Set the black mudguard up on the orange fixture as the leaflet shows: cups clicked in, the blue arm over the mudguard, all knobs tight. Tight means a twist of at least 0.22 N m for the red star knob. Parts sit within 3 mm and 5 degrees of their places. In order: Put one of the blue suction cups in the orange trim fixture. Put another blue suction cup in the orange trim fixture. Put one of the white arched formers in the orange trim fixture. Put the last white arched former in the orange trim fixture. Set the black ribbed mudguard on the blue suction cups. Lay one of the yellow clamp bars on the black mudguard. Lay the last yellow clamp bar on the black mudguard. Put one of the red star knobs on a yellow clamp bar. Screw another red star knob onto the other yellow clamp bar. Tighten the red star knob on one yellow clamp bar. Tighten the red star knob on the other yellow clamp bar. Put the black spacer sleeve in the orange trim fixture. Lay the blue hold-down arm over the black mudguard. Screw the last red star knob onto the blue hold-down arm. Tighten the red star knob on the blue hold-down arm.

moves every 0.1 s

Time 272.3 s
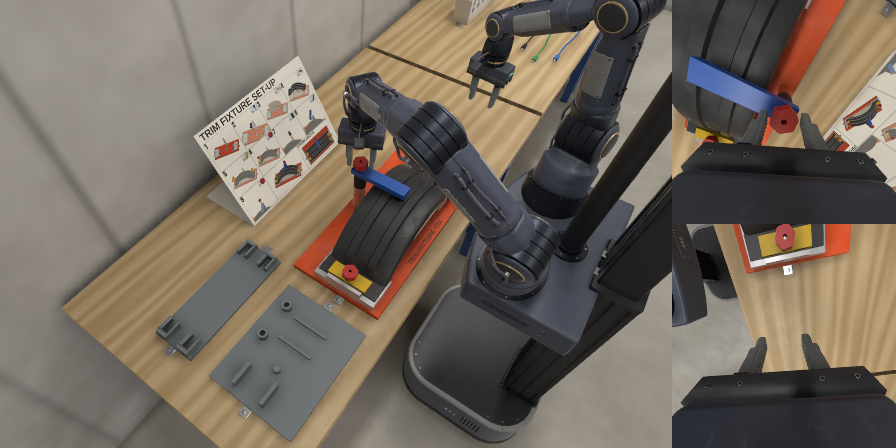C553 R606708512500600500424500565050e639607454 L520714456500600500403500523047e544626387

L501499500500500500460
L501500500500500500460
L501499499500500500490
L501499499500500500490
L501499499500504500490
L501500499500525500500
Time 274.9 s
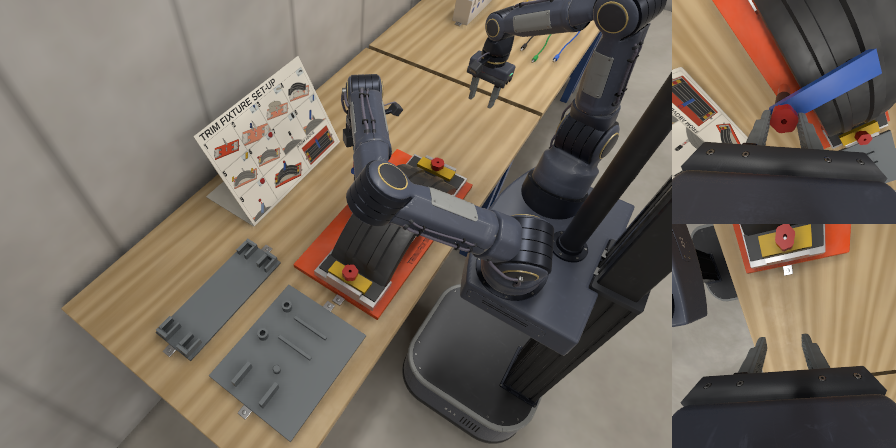C553 R606707511500600500424500565050e640607454 L520714456500600500520500402038e523651378

L501500500500541500500e494511501
L501500500500533500500
L501500500500526500500
L501500500500516500500
hold
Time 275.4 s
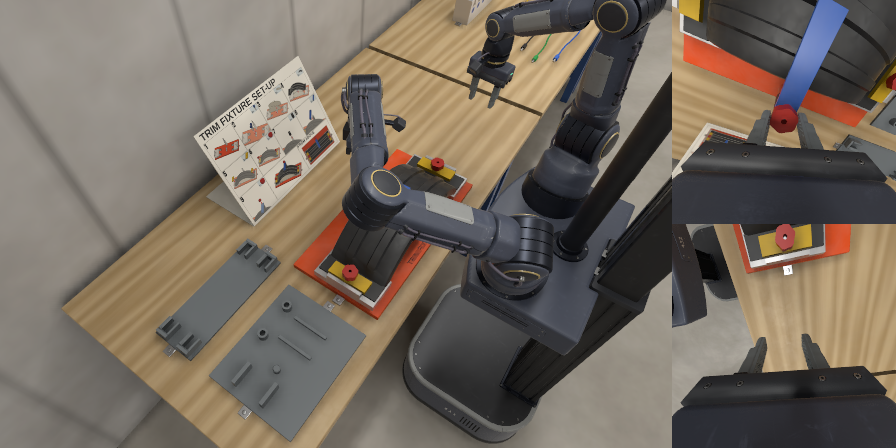C553 R606708511500600500424500565050e639607454 L520714456500600500467500405038e521654378

hold
hold
L501500500500501500517
hold
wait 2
L501499499
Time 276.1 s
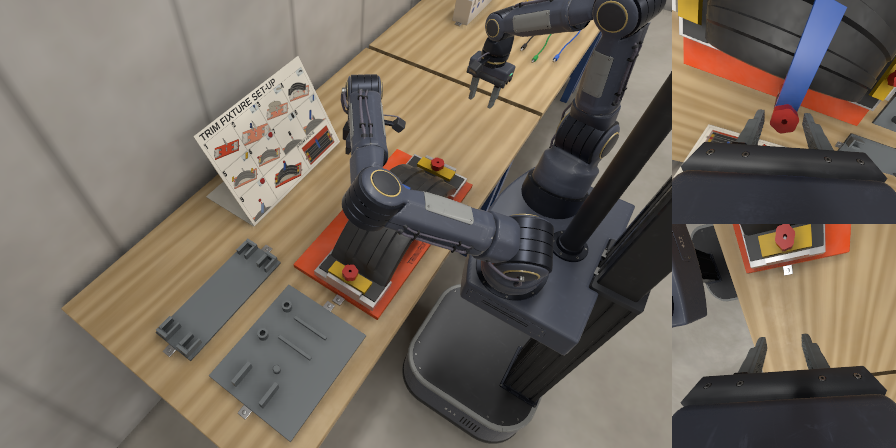C553 R606708512500600500424500565050e639607454 L520714456500600500466500406055e521654378

hold
hold
hold
L501485500
L501470499e505490501
L501459494e507486497
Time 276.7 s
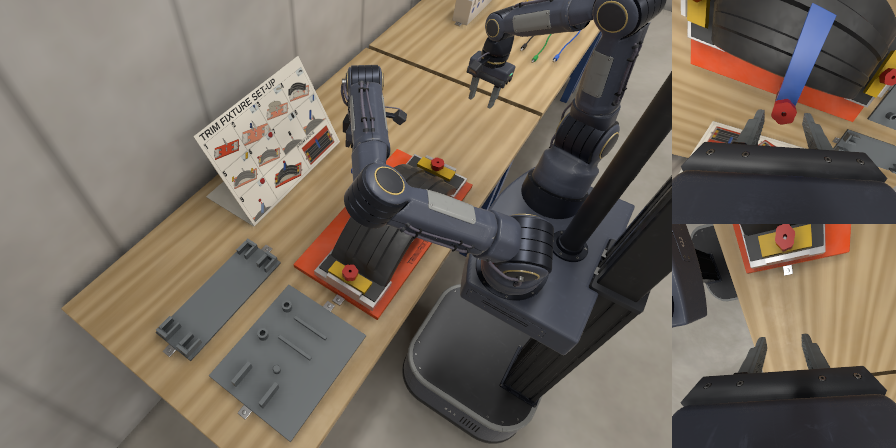C553 R606708511500600500424500565050e639607454 L520706456500600500466500406055e523652378

L499457487e509484491
L496465471e510483476
L493477454e511486459
L491488442e514489448
L489492436e519490443
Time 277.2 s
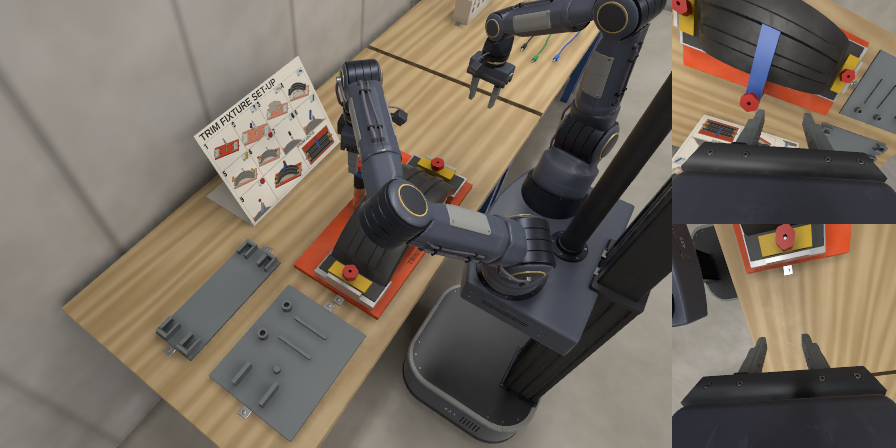C553 R606708511500600500424500565050e640607454 L516693435500600500466501406055e529644361

L489493433e524492443
L490494435e527494447
L491495442e526496456
L493495452e522498466
L495497466
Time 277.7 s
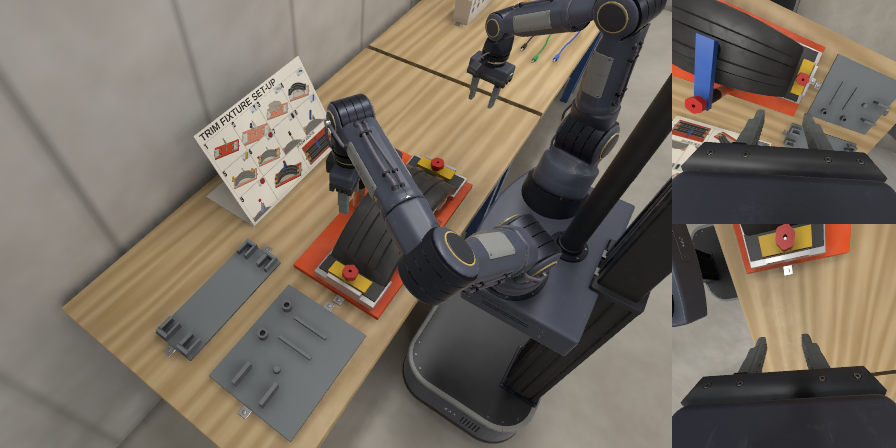C553 R606707511500600500424500565050e639607454 L511690405500600501466501406055e542641335

L498498481
L500499491
hold
hold
L501499500
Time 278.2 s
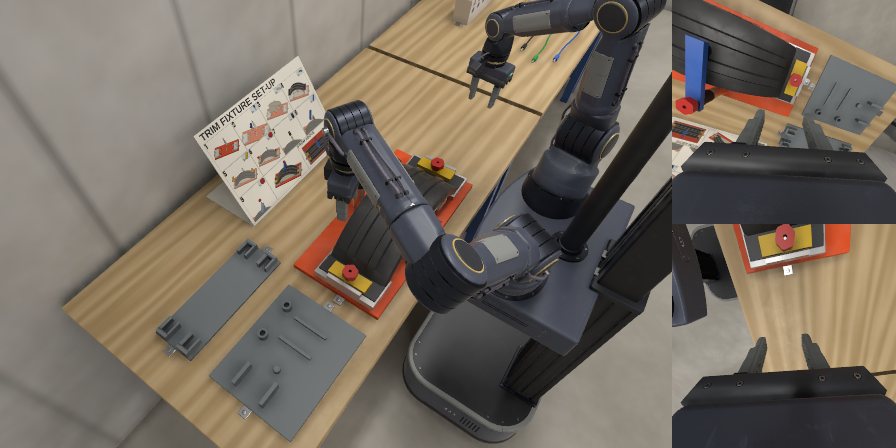C553 R606707511500600500424500565050e639607454 L510690402500600500466500406055e544641332

hold
hold
hold
hold
hold
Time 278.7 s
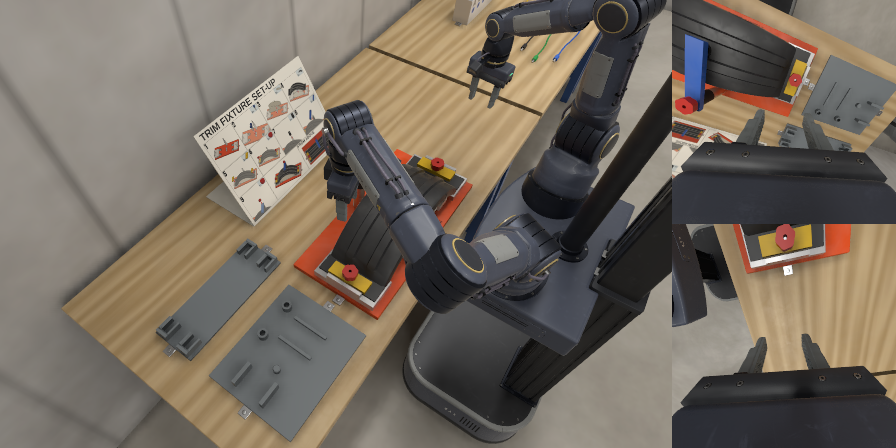C553 R606707511500600500424500565050e639607454 L510690402500600500466500406055e544641332

done
